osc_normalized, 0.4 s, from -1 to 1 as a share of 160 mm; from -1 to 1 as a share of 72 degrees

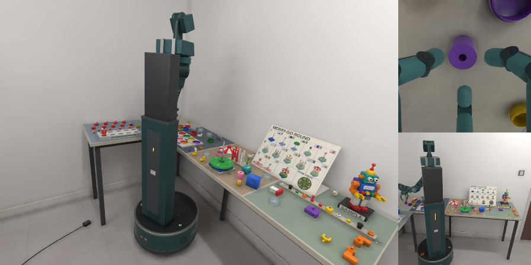R 430 346 871, 0 0 -100, -76 65 0, 50, tips 0 -34 153, 29 17 152, -28 16 153. Base. Camera -1067 -842 1391, 82 47 -32, 52 -85 9

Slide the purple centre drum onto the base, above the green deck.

[0.006, 0.000, -0.034, 0.000, 0.000, 0.000, 0.32, 0.000, 0.000, 0.000, 0.000, 0.000, 0.000, 0.000, 0.000, 0.000, 0.000, 0.000, 0.000]
